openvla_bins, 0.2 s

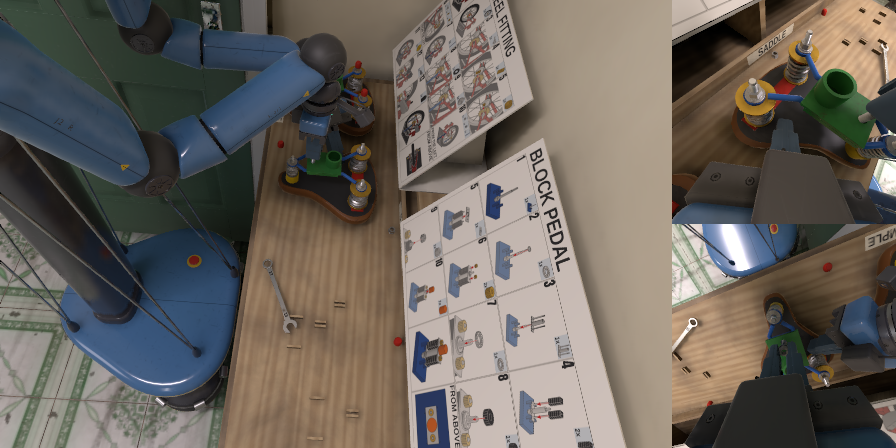R -43 -150 927, -11 52 85, 19 -83 53, 12. L 5 -145 1030, 28 92 27, -88 36 -32, 0. Base. Camera 865, 11 -52 -85

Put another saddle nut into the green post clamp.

129 130 131 128 128 128 19 128 128 128 128 128 128 1 128 128 128
